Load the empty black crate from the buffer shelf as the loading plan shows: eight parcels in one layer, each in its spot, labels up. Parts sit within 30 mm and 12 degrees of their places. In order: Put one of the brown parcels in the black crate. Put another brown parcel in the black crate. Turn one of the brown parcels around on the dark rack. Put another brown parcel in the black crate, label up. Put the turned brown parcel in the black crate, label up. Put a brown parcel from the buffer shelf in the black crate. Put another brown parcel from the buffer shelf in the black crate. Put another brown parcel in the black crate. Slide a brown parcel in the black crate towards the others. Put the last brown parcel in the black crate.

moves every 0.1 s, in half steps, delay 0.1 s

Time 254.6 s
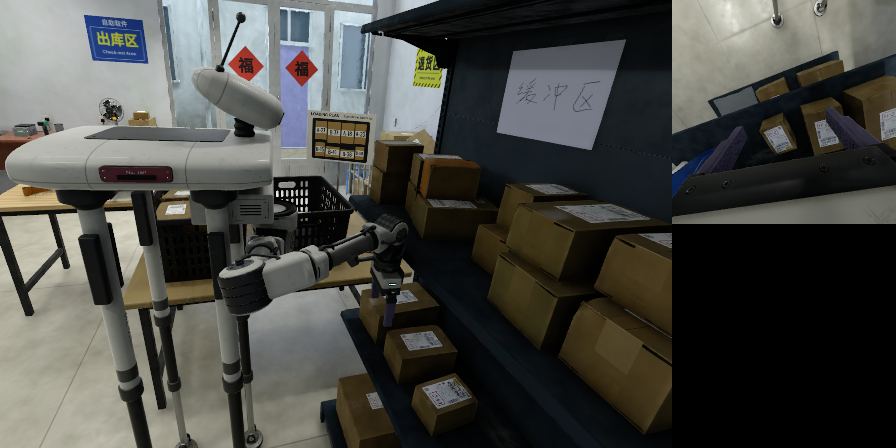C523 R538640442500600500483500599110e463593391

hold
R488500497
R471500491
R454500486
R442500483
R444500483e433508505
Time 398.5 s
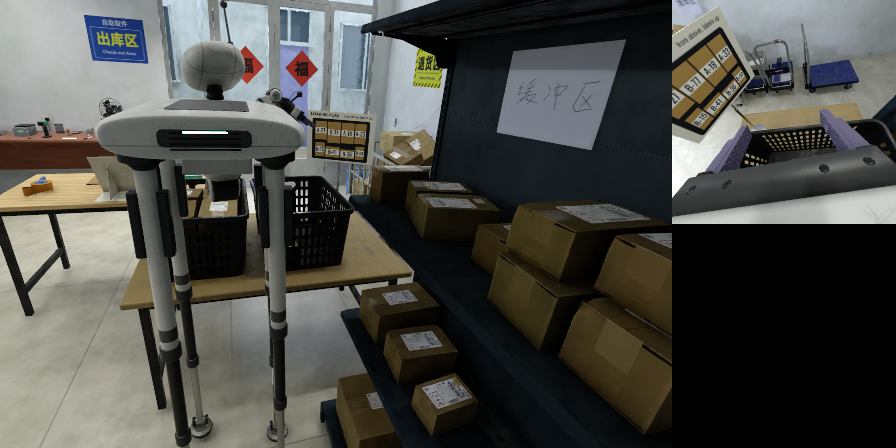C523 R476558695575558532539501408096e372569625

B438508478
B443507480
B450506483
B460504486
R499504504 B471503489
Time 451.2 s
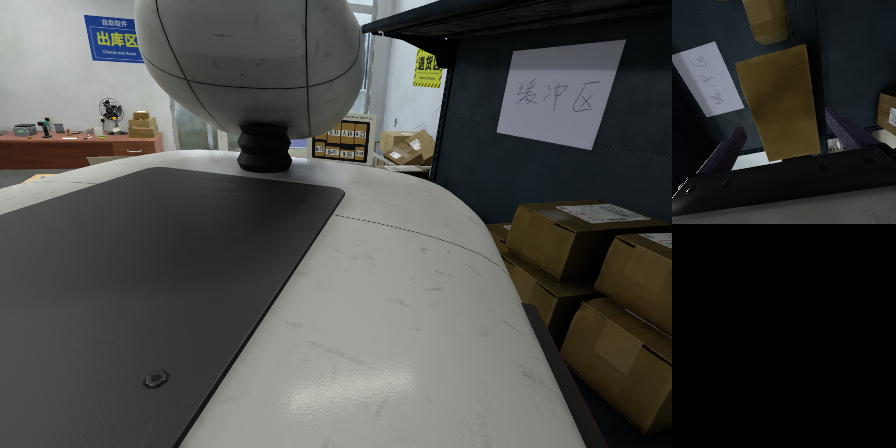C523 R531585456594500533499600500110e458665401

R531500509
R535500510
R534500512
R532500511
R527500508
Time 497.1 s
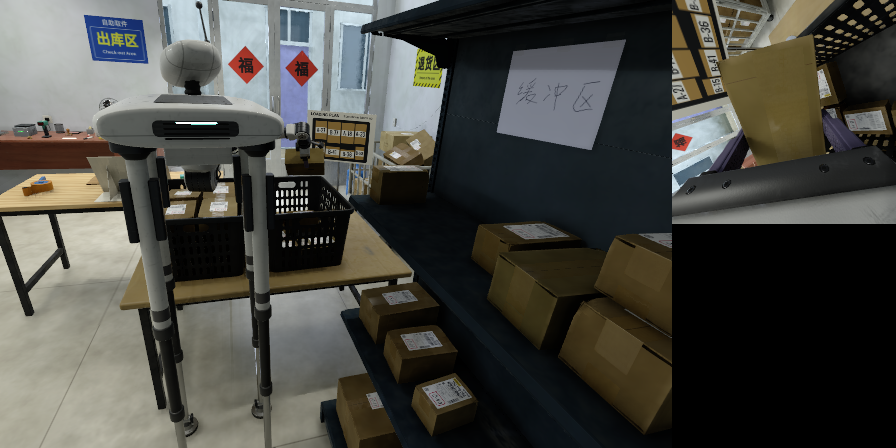C523 R467601699498569572511572431090e379573659

R510538490496466507500e564470488
R508556494496472507500e553490491
R505578495497480505500e540502495
R503594497
R500602498502498500500
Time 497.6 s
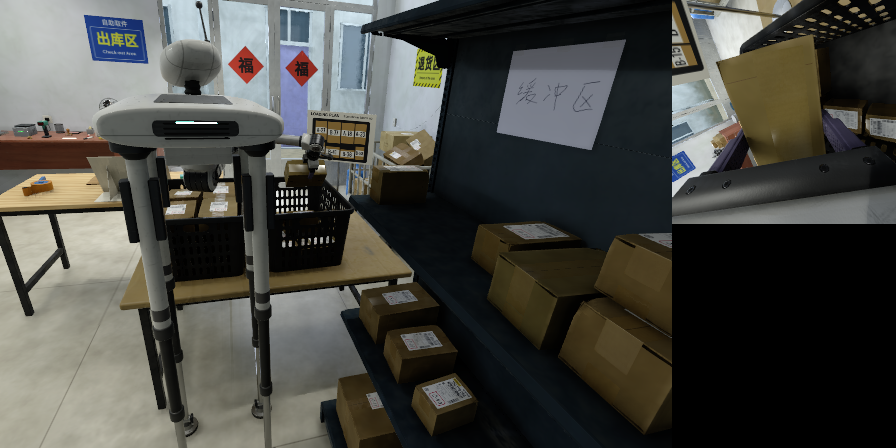C523 R469619698478572566523570432090e392572657

R500606500
R500608500
R500608498
R500604498
R498584500
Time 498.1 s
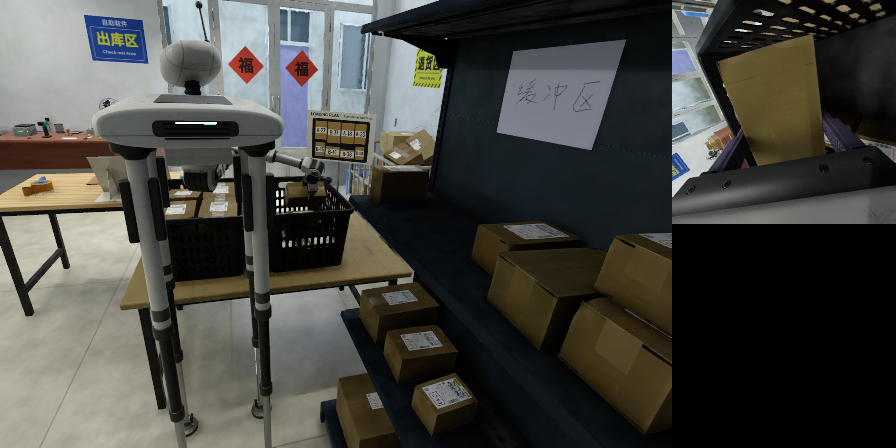C523 R469649698479571567523570432090e394587659

R498562498
R500532498
hold
hold
hold
R500496500502500502500
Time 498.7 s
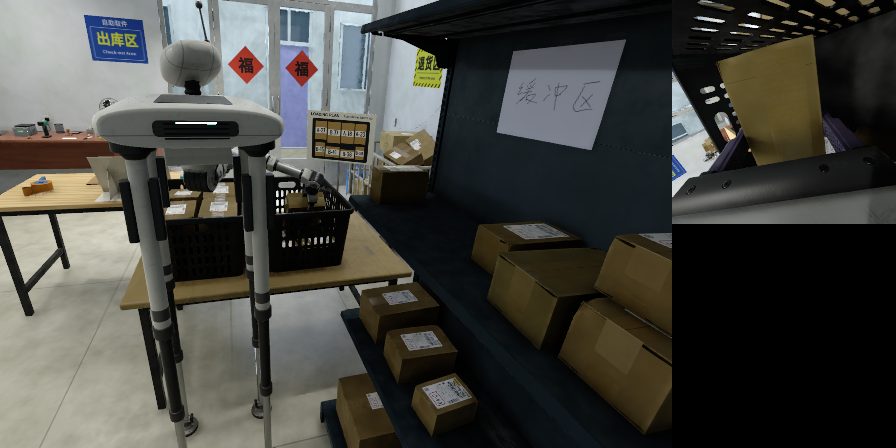C523 R468658698479571567523570432090e394591659

R502500500
R508514502503500503500
R513530505503500503500
R511548505503500503500
R507564504
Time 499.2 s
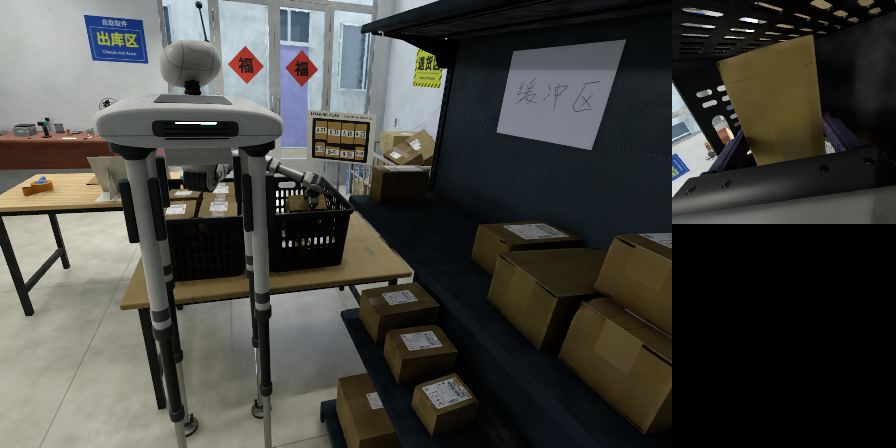C523 R471664699477570568521571433090e398595659

R502572500
R500572500
R498568500
R498562500
R500548498
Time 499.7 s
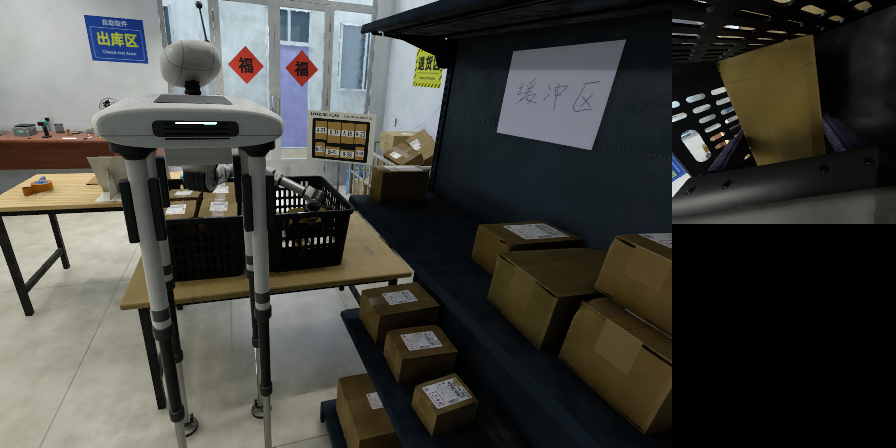C523 R471682699477570568521571433090e401604657

R500536498
R498524500
R498516500
R500506500
hold
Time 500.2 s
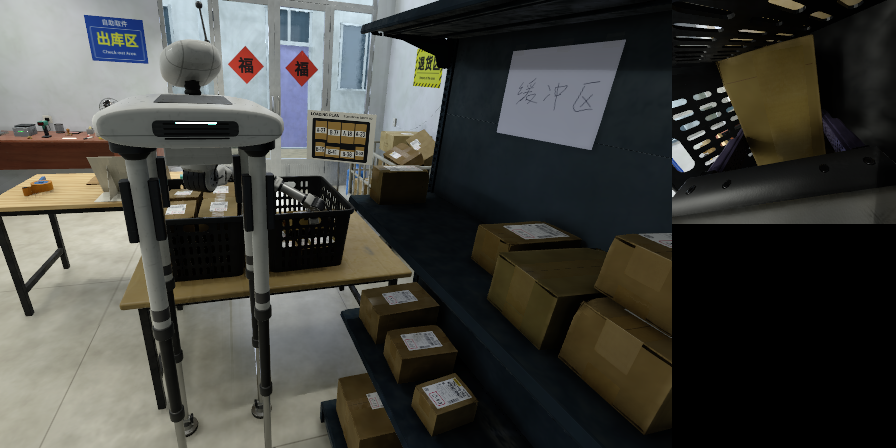C523 R471690699477570568521571433090e403610656

hold
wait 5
R500498500500500500520
hold
hold
hold
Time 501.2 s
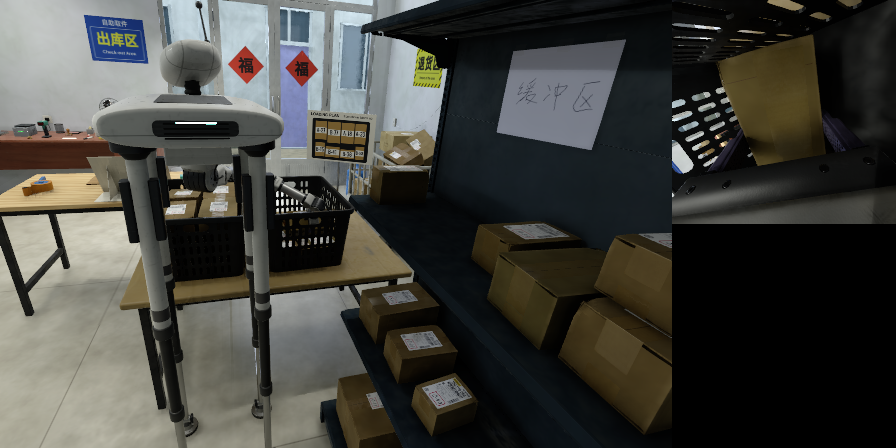C523 R471690699478570567522571433101e403610656

R500500498
hold
R500508500
R499518504
R500524502
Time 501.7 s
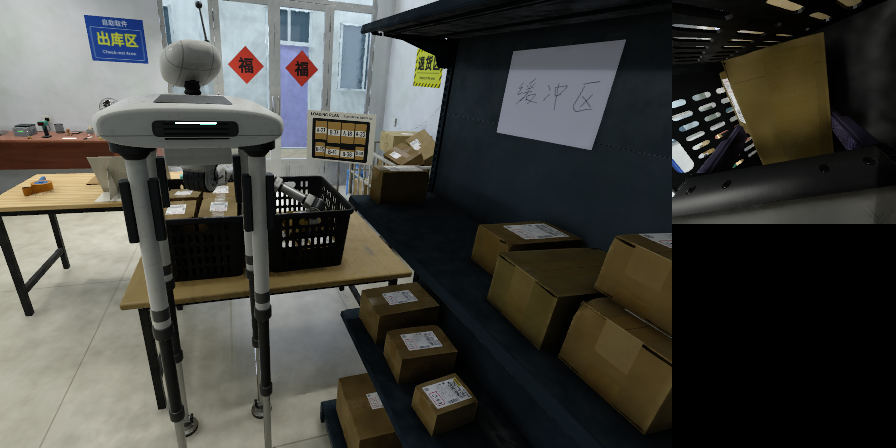C523 R471692699477570568521571433110e403611656

R502522492
R504518480
R508512473
R509504471
R508496473
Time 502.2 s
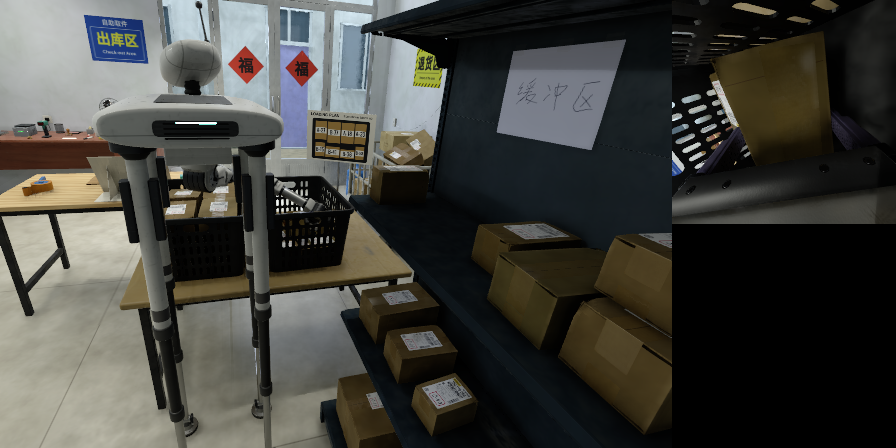C523 R472696694477570568521571433110e406613654

R507492477
R506492481
R505492485
R505494487
R504496491
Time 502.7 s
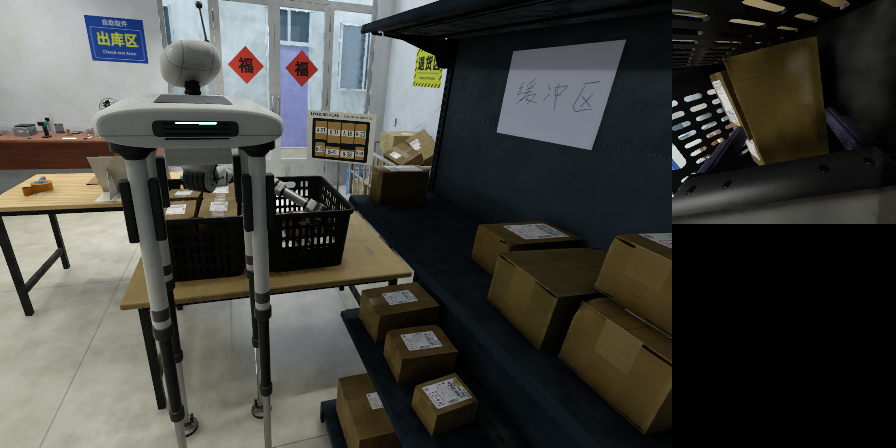C523 R474694689477570568521571433110e407613654

R501498496
hold
hold
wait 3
R500502500
hold
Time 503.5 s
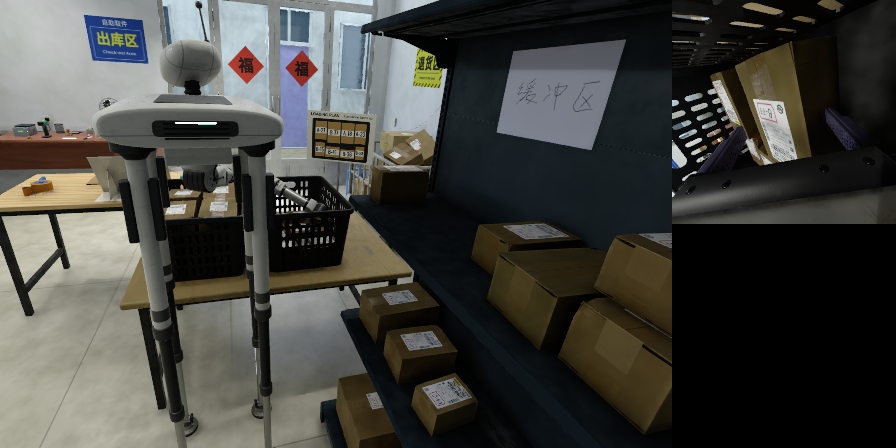C523 R474694689477570568521571433110e407613654

hold
hold
R498500510
R494500519
R490502528
R489502530
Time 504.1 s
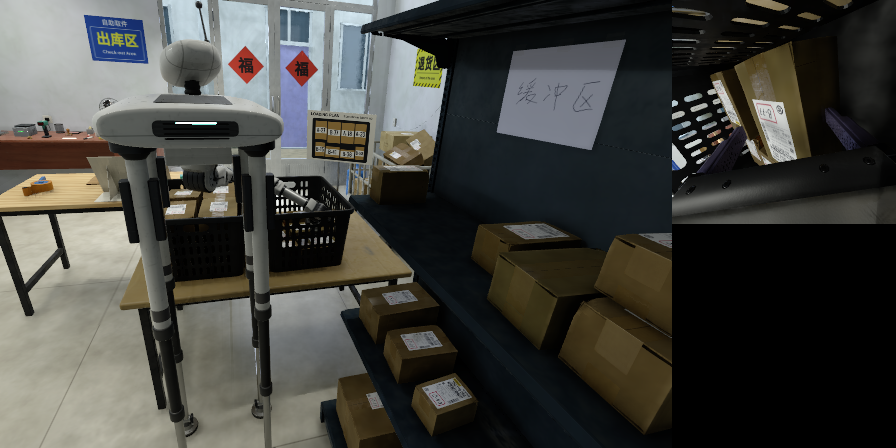C523 R473694692477570568521571433110e406613654

R488502534
R486502534
R486502534
R489502532
R490500528
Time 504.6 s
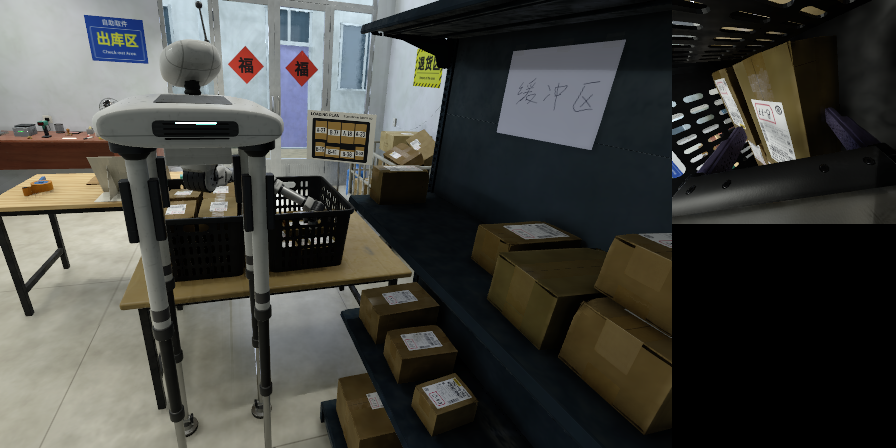C523 R470695700477570567521571433110e404612655

R494500519
R495500511
hold
hold
hold
R502484492
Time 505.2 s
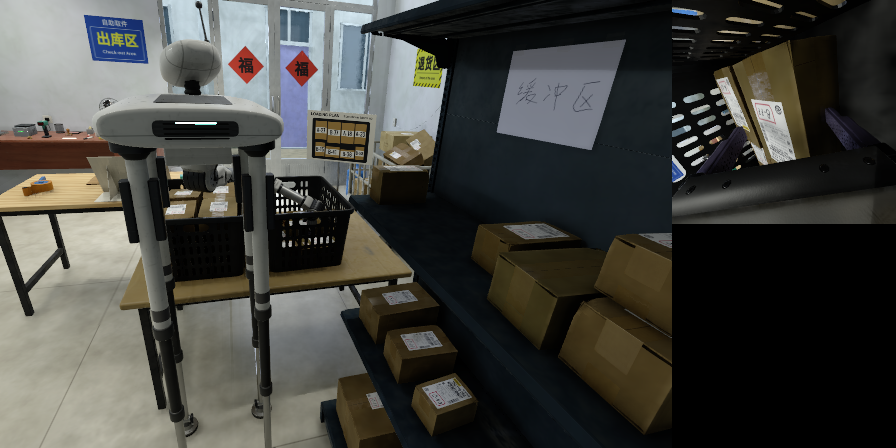C523 R468695704477570568521571433110e402612656

R505466485500500500460
R505442485500500500460
R505426487498500500460
R510430476488500497460e484468509
R513450460477500493460
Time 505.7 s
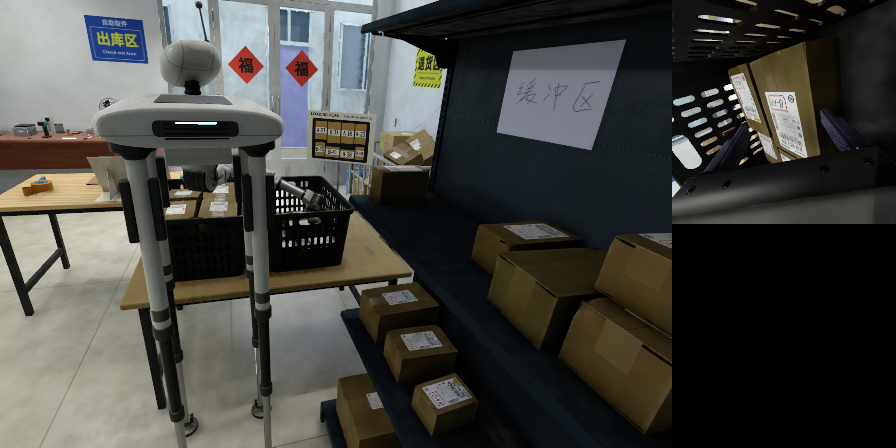C523 R470682700478571567522570432083e399604658

R515478450471500491460
R517502444467500491460
R517512442465498490460
R517514442465498490460
R517514442465500490471
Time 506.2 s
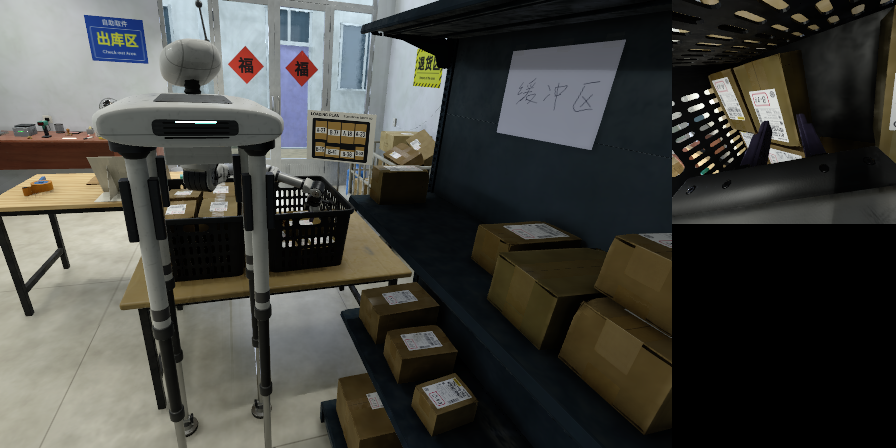C523 R474678686485589543527546416022e396606658

R517514442466500488500
R517514440466500488500
R517512442465500490500
R515508452471500491500
R512504466479500493500
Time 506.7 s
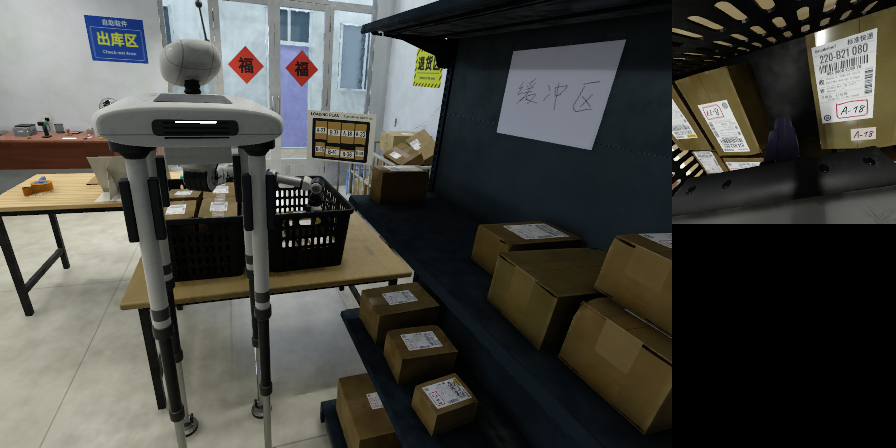C523 R479682670494599514531515406000e393612658

R506504481489500495500
hold
hold
hold
R500500500e505486503
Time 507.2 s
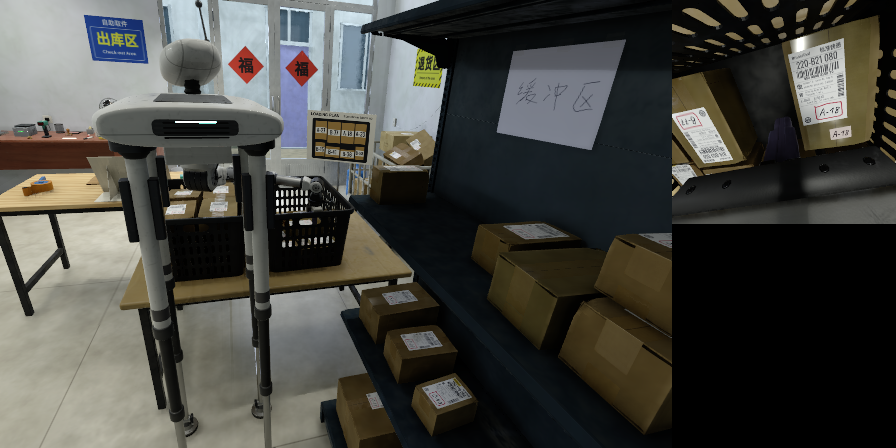C523 R480682667497600507531507405000e393613657

Re506458508
Re512432509
R500498498e517424506
Re518424502
hold
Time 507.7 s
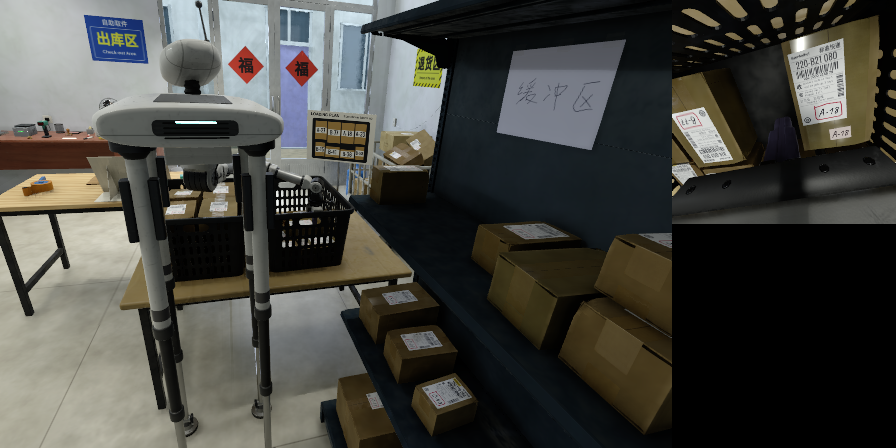C523 R480683667497600507531508405000e396597659

Re528428492
Re540410486
Re532426485
hold
Re509488496
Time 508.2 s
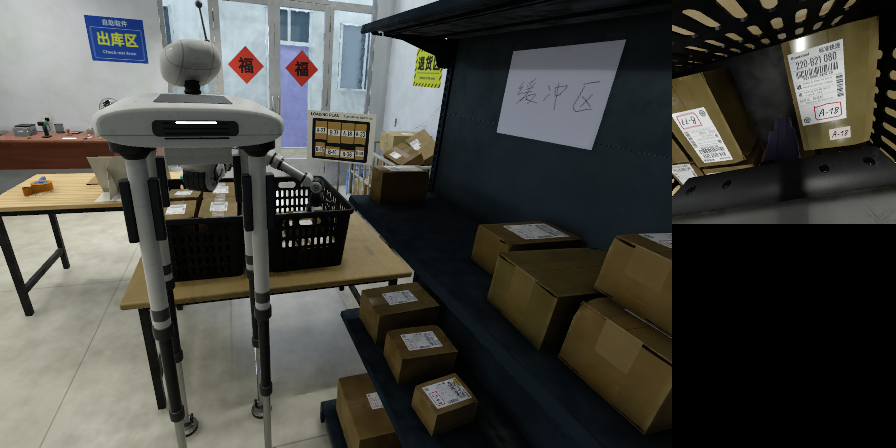C523 R480682667497600507531508405000e402582657

R500500500
hold
hold
R505500489490500498500
R508500475481500494500
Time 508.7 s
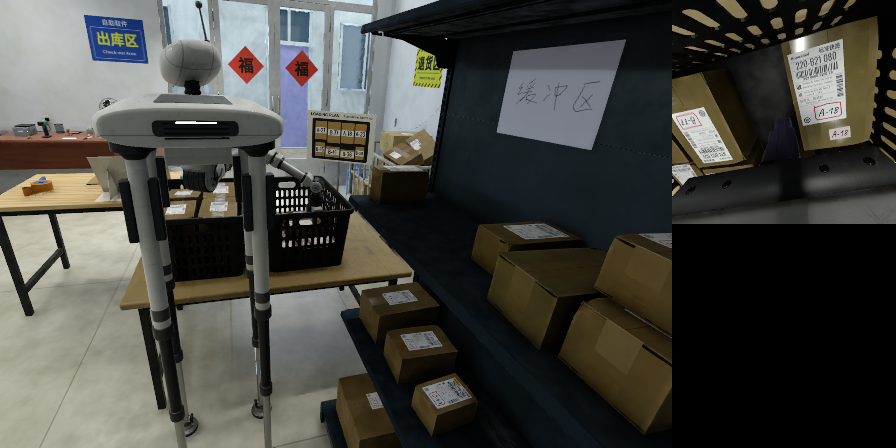C523 R480682666498600504531505405000e403581656

R511500461473500492500
R512500456469500491500
R515500452468500489500
R514498454466498488500
R514498454466500488500
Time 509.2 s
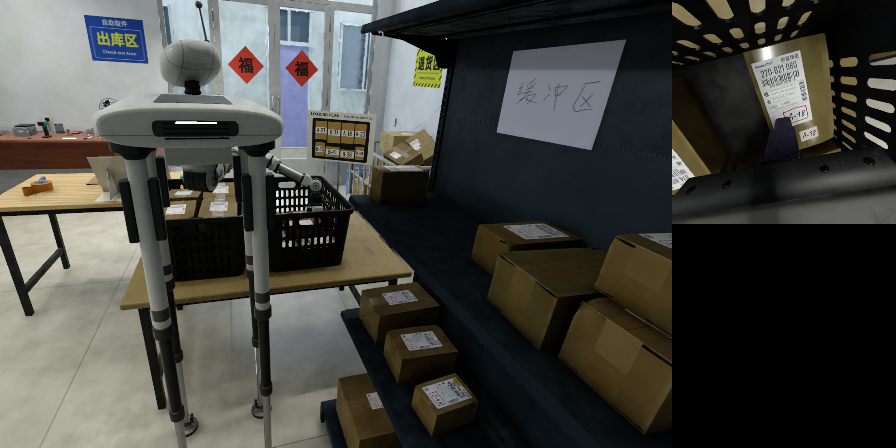C523 R484682654507597477530476408000e398590659

R514498454468500489500
R514496454467500491500
R515496452465500490500
R515502450468500489500
R514508448472500490500
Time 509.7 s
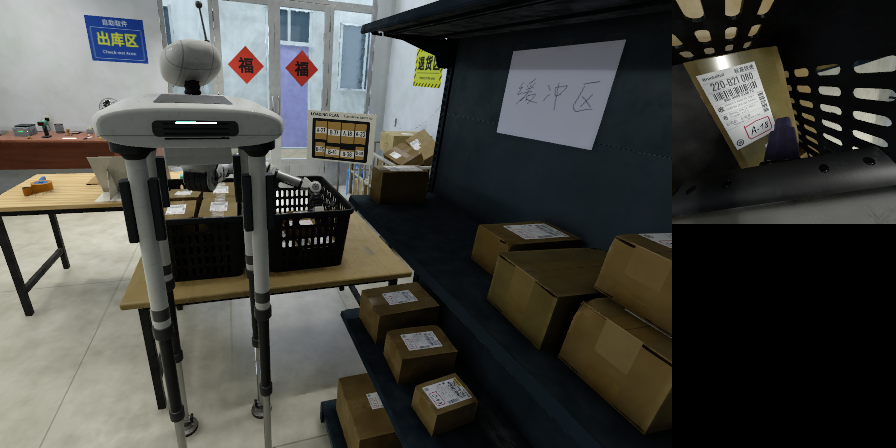C523 R488682642517584449526446420000e394603659

R513518450481500494500
R514526456490500498500
R512530466
R508532475
R504532484
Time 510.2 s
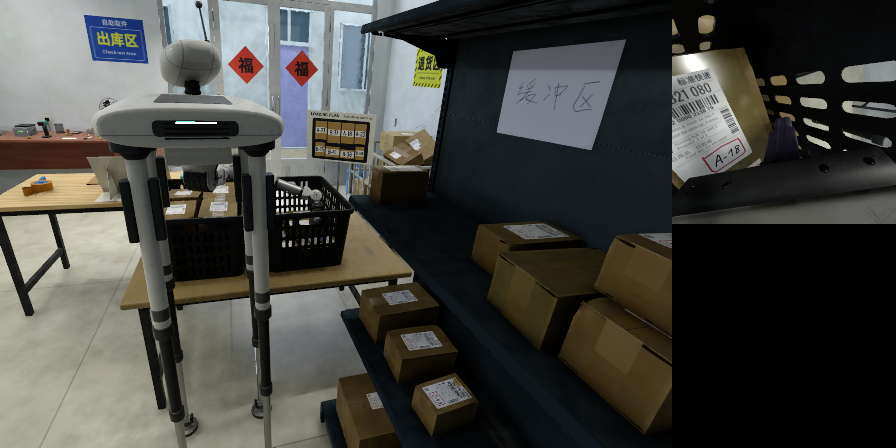C523 R492688631519579441525438425000e396611657

R502530492
R502524498
R500518498
hold
R500502500
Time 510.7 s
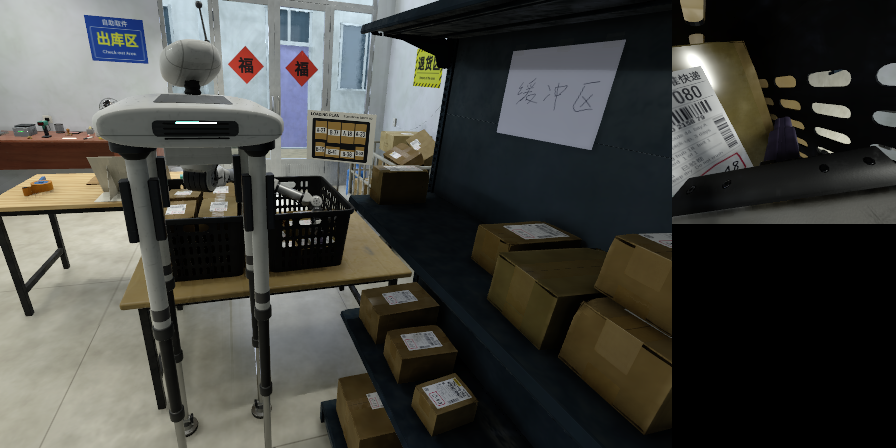C523 R492694630519579441524438425000e398615656

hold
hold
R498502510
R493502521
R487502540
R483504556
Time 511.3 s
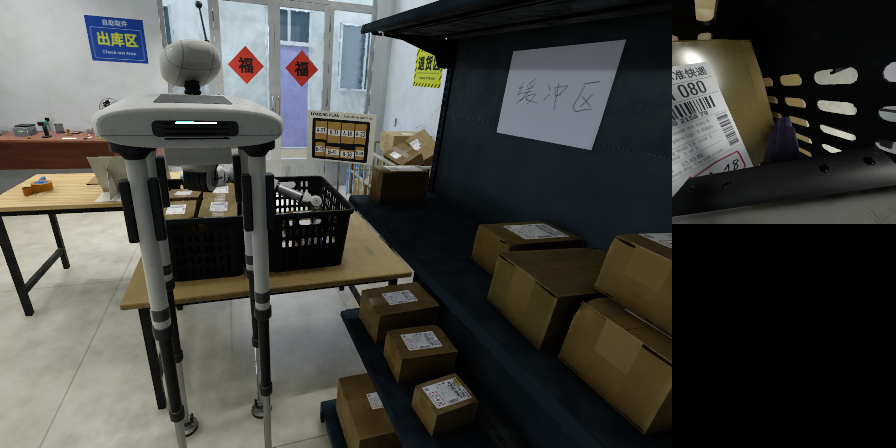C523 R491694633519579441524438425000e397615656

R480504563
R479504565
R479504567
R479504565
R481504557
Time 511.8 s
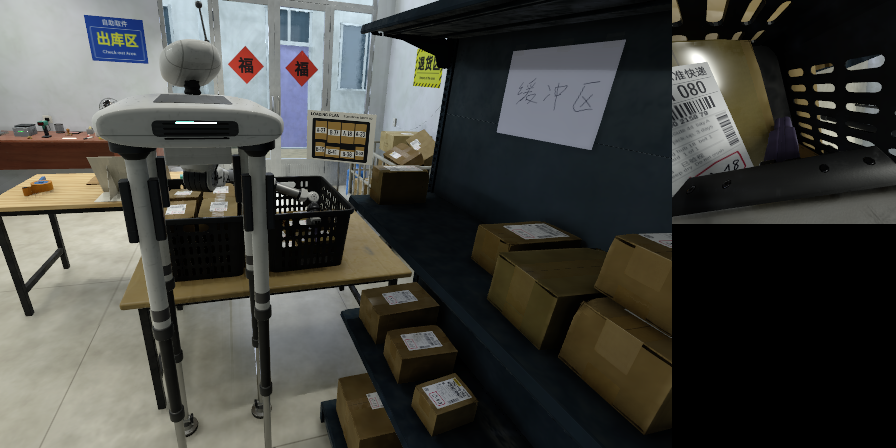C523 R485694651519578441524438425000e395616656

R483504547
R488504536
R492504525
R495504513
hold
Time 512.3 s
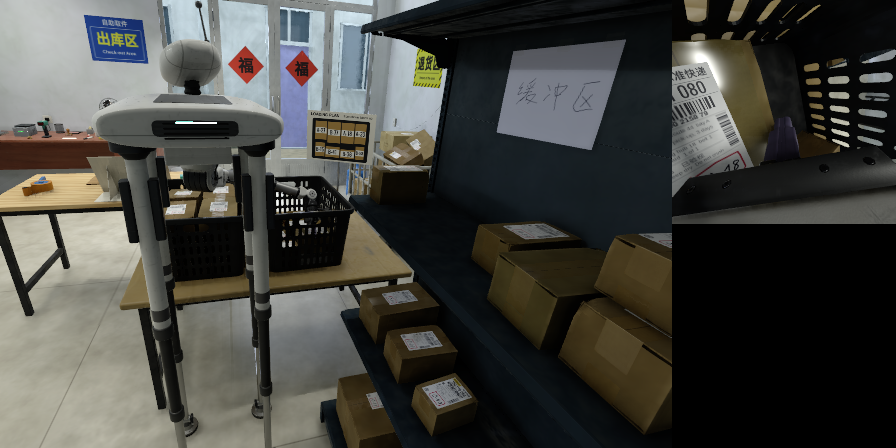C523 R482694659519578441524438425000e396616656

hold
R500484502
R500460500
R501436496
R501424496
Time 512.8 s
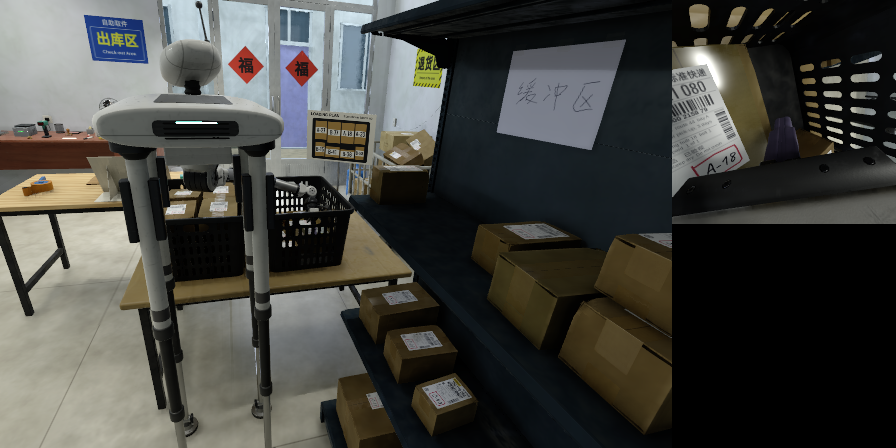C523 R482686659519579441525438425000e393612658

R500412498e485446511
R500402498e485440511
R500396500
R500394500
R499392504
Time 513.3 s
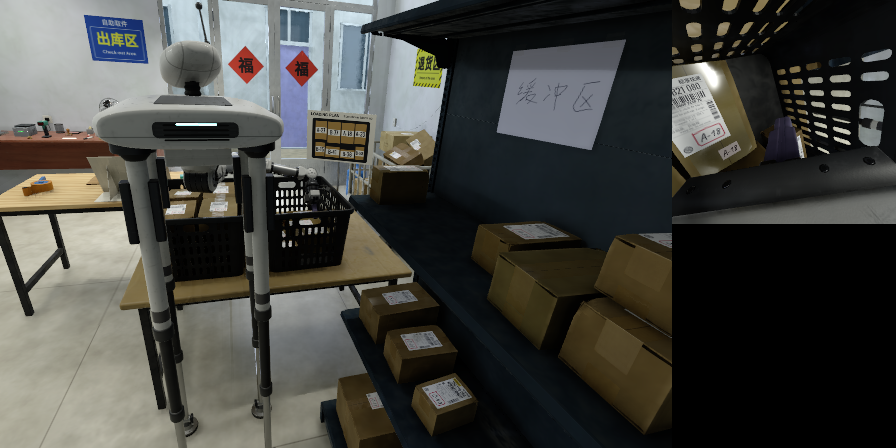C523 R482660659519579442525439425000e389597660

R500394502
R502394500500498500500
R507400495504496499500
R520422486513488497500
R530450478522482495540
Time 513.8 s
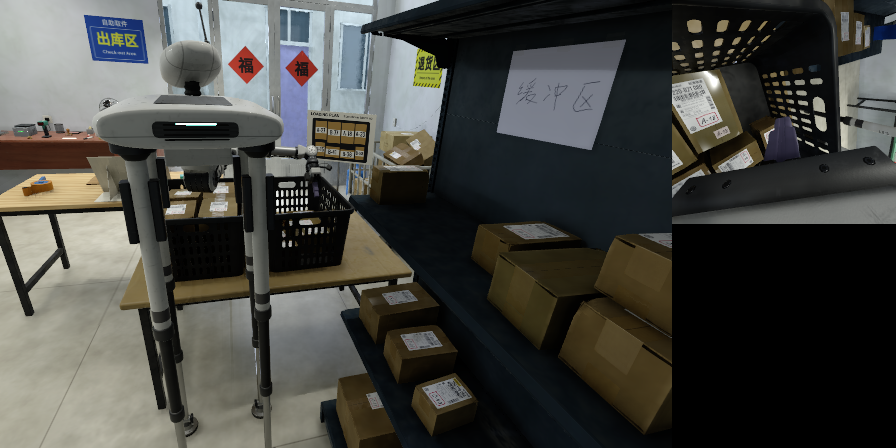C523 R484634658522581446528442423000e386582660

R535478473526478494540
R537494471528476494540
R537500473528476494540
R535502473528476494540
R535502473528476494540e509452486
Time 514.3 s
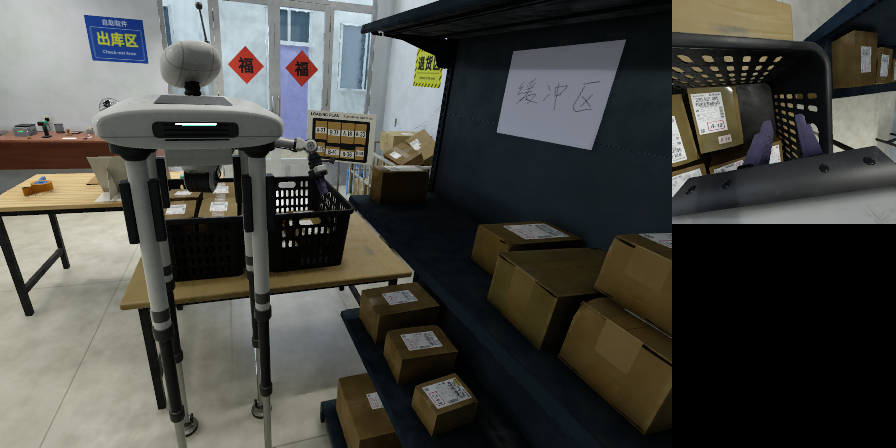C523 R493631652534590472541459418039e384570657

R535500473528476494540e517470489
R535500473528476494540e522482493
R535500473528476494535e530490492
R534498475528476494500e537492492
R533498473528476494500e545500492
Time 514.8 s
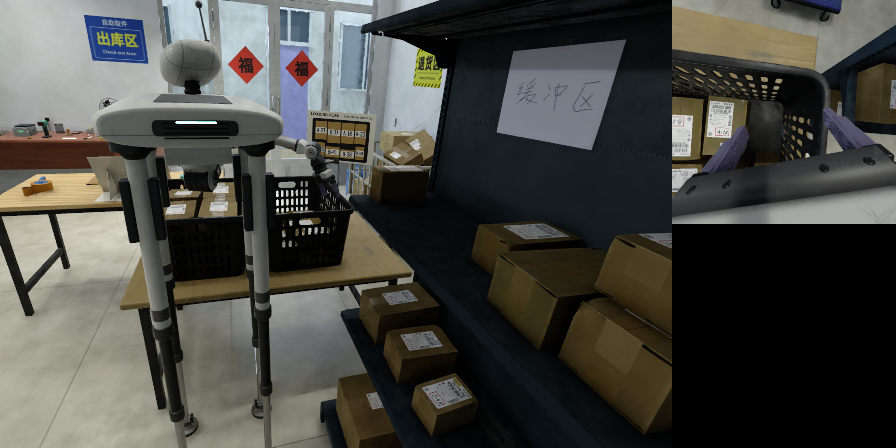C523 R503631644542591508559480422110e392562654

R533494473528474494500e551508491
R532490474528474494500e559518491
R534474475528476494500e564518488
R532456476528478494500e562504481
R524428483522482495500e547498482
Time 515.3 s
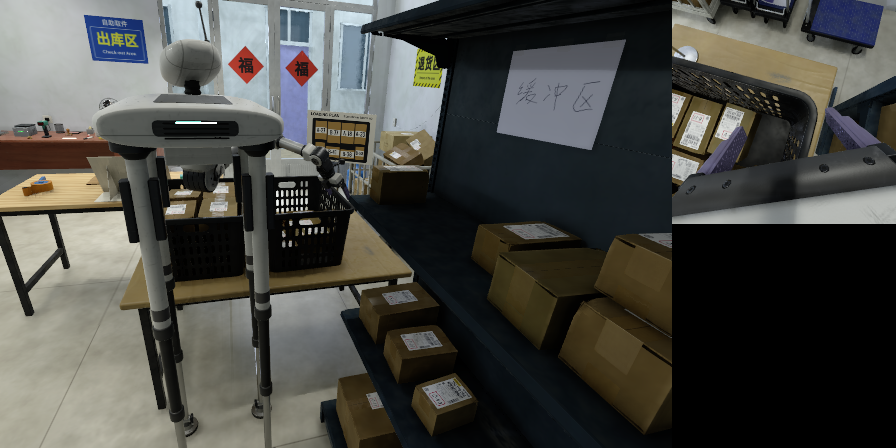C523 R512625637541582539574495433110e407565651

R516404493513488497500e529500488
R508396502506492499500e516496491
R503394505504496501500e507482489
R503392503e508486492
R503392503502500498500e511482488
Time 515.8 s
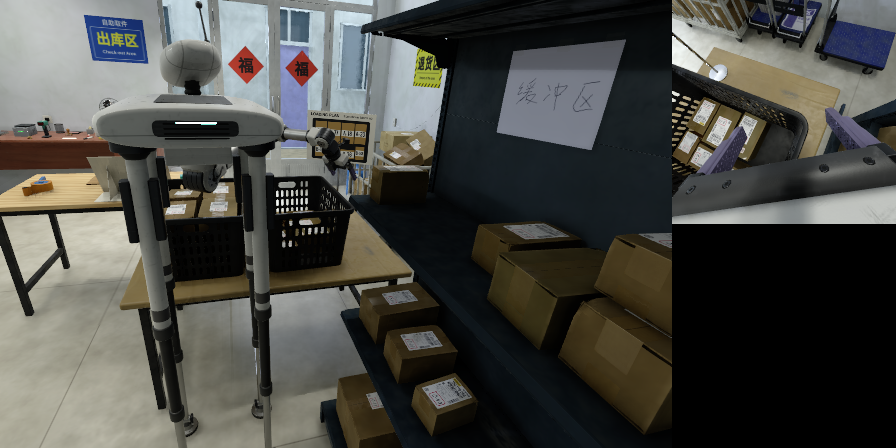C523 R515597637539579548579499438110e412563648

R503396507
R503394507502498500500
R503392505502498500500
R503392503502498498500e518468473
R503394505502498498500e526480475
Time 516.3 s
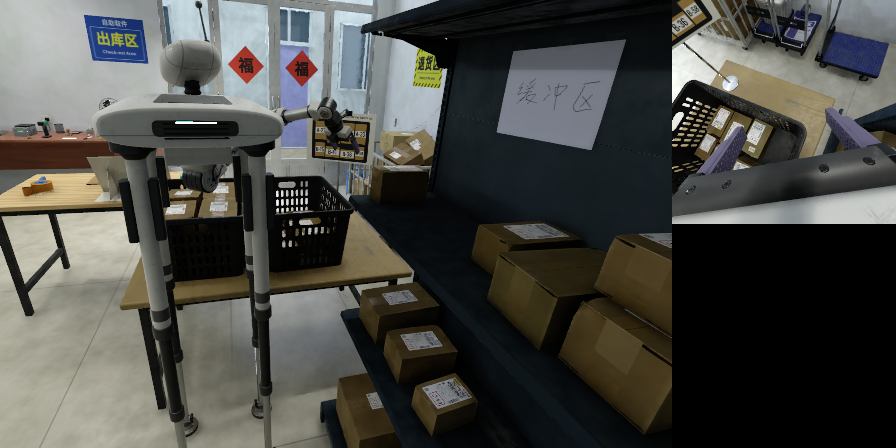C523 R516568638539578550579499439110e415553642

R503400505e523472470
R503414505e515466469
R502436502502498500500
R502464502
R502488502502500498500
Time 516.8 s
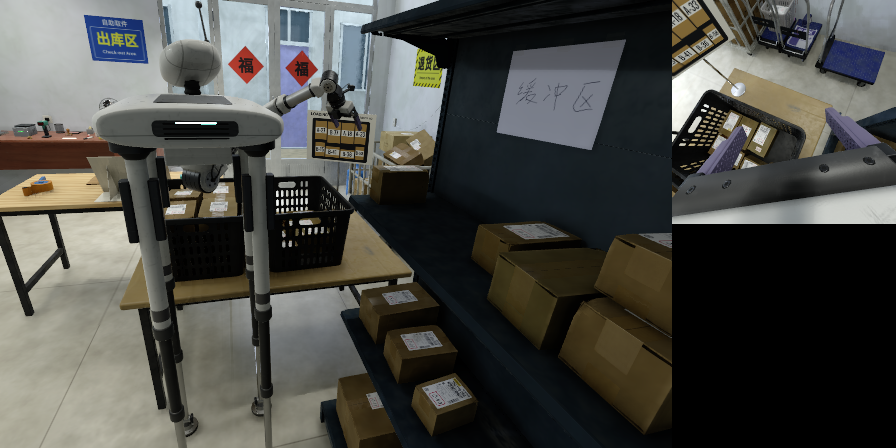C523 R516549639538577551580500440110e419546635

hold
R500502500
hold
B495499496
B488496490
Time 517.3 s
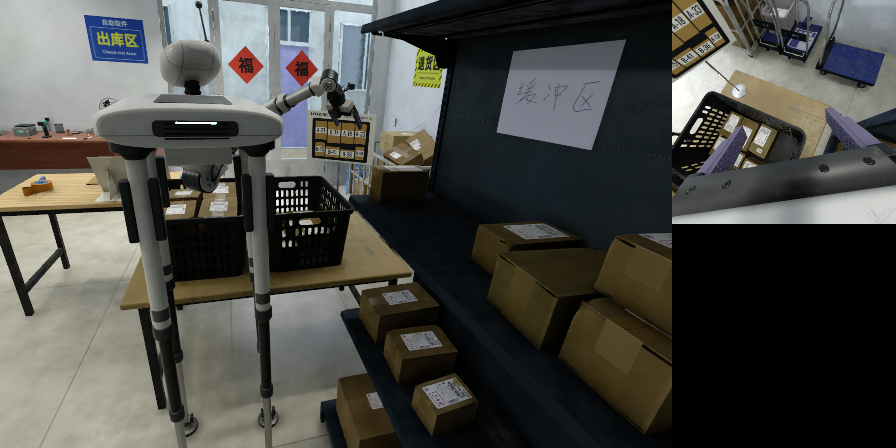C523 R517549639539577551580499440110e419546634

B479494482
B471492475
B462490468
B455488463
B449487457
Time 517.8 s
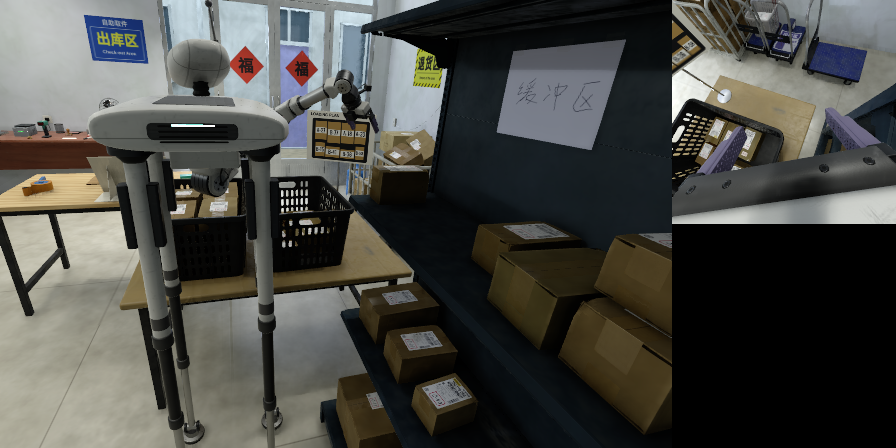C523 R539549612544577547573499432110e441546618

B444486452
B439485449
B436484446
B433483444
B432483442
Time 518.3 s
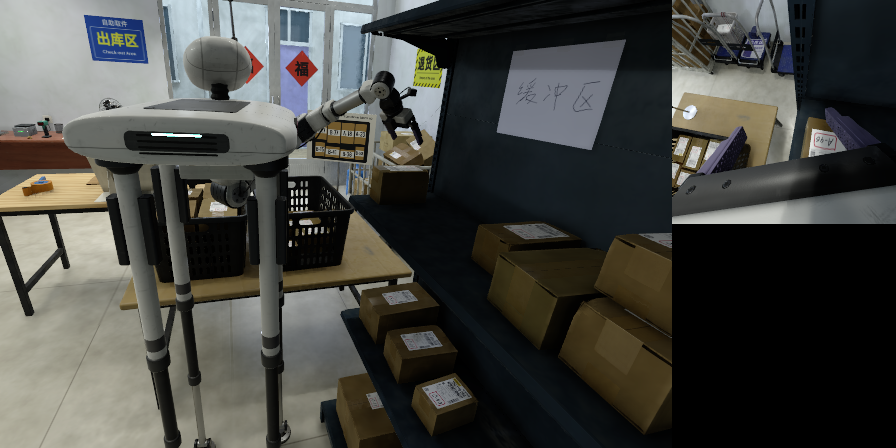C523 R574549554552577537559500419110e479546579

B432484442
B433484443
B435484446
B439485449
B444486452
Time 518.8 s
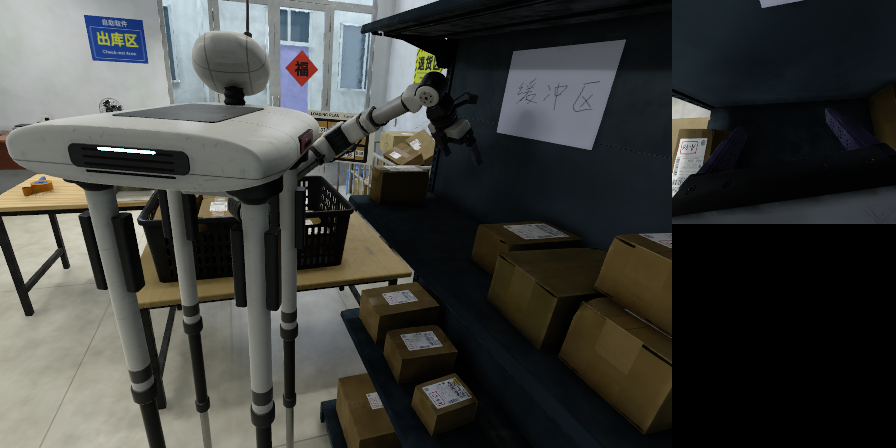C523 R597549485559577526541500409110e510546529

B449487456
B455488462
B462490468
B470492474
B478494481
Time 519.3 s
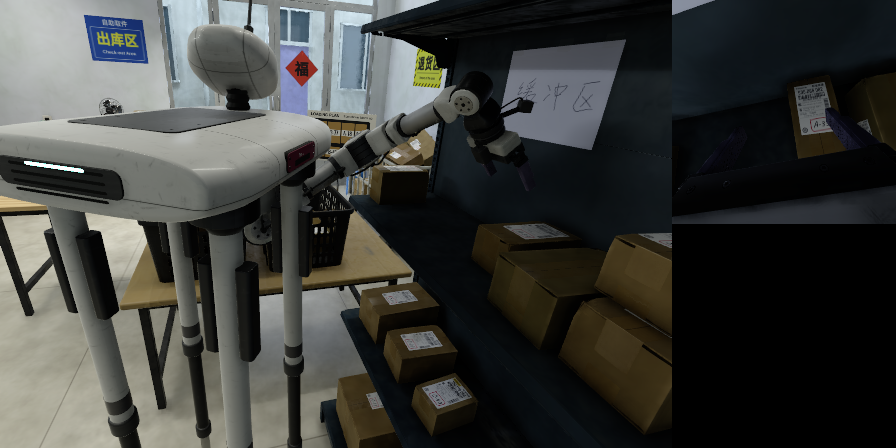C523 R605549439562577518528500404110e524546495

B487496489
hold
hold
hold
hold
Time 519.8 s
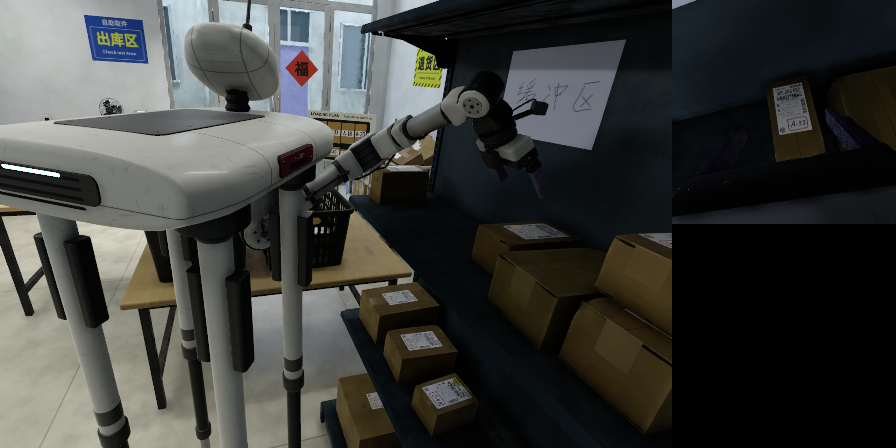C523 R605549433562577517526500403110e526546490

hold
hold
hold
R496524509500498500500
R492548517
